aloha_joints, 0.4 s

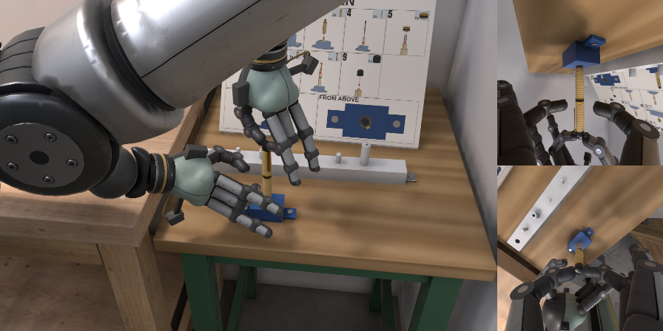R joints 6 119 -11 133 -66 17 -85, 338 -434 966, 1 0 -100, -79 -61 -1, 8, tips 0 -15 129, 23 80 145, 0 10 131, -23 84 142. L joints 63 -11 -105 95 1 -41 -23, 334 -411 908, 29 -88 -37, 96 28 9, 35, tips 0 27 129, 23 -101 131, 0 -25 131, -23 -101 131. Torso joints 690. Base. Camera -276 -383 1405, 79 -3 -61, -6 -100 -4
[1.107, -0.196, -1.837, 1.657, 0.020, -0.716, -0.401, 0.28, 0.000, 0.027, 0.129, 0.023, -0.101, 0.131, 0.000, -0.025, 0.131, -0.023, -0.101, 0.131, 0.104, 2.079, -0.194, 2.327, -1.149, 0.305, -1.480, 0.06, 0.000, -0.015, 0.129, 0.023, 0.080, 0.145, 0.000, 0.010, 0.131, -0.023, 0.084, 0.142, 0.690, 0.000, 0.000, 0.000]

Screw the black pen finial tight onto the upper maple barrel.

[1.107, -0.197, -1.837, 1.656, 0.020, -0.716, -0.401, 0.27, 0.000, 0.027, 0.129, 0.023, -0.104, 0.128, 0.000, -0.025, 0.131, -0.023, -0.104, 0.128, 0.104, 2.078, -0.199, 2.324, -1.149, 0.302, -1.484, 0.10, 0.000, -0.018, 0.129, 0.023, 0.079, 0.145, 0.000, 0.013, 0.131, -0.023, 0.083, 0.143, 0.690, 0.000, 0.000, 0.000]
